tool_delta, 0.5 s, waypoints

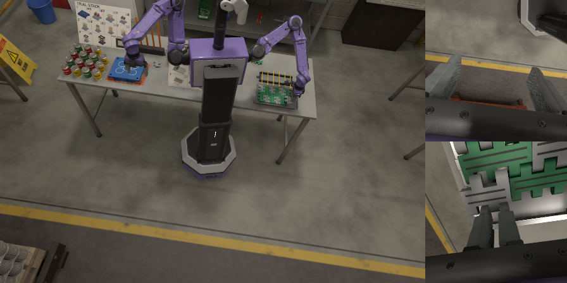R 667 1442 1212, 0 100 0, 13 0 99, 13. L -355 1169 1133, 0 100 0, 99 0 -17, 94. Base. Camera 1525, 6 86 50, 100 -7 0

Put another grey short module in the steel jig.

R489501506500500499487 L500500500500500500500 B500500500
